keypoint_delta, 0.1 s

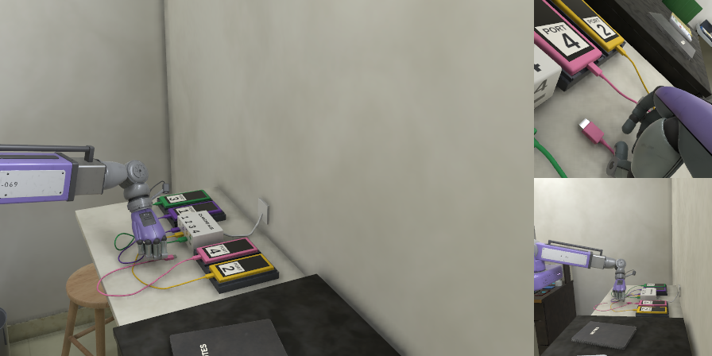R -267 767 1228, 0 100 5, 52 4 -85, 0, tips 18 34 104, 19 62 105, 6 36 87, -9 32 79, -18 32 70. Base. Camera 781, 1 39 92, 100 -3 0

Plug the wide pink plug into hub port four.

R507501506503500500503499500t500500500i500500500m500500499r500500500l501499500 B500500500
